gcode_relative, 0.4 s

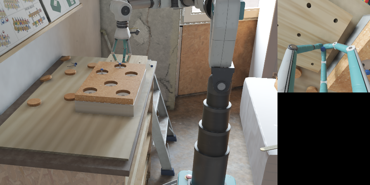R 479 -297 52, 0 0 -100, 6 100 0, 0, tips 0 -9 197, 4 2 196, -5 3 197. Base. Camera 169 1370 690, 12 -90 -43, -99 -14 1

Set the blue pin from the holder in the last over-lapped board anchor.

G91 G1 X-0.3 Y-7.5 Z-0.2 A0.0 B0.0 C0.0 S0.0
M100 (thumb) 0.0 1.3 -0.2
M100 (middle) -0.3 0.3 -0.6
